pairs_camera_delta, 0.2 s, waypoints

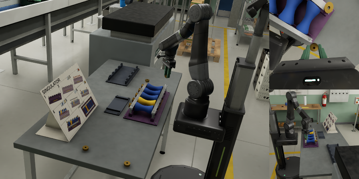R 230 -103 2005, -9 89 44, -36 -44 82, 29. Base. Camera 916, 9 -89 -44

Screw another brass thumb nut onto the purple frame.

position x=-6 y=+8 z=-20 rotation rx=+0.6 ry=-5.8 rz=-2.9 grip=-29 | base forward=+0 left=+0 turn_left=+0.0
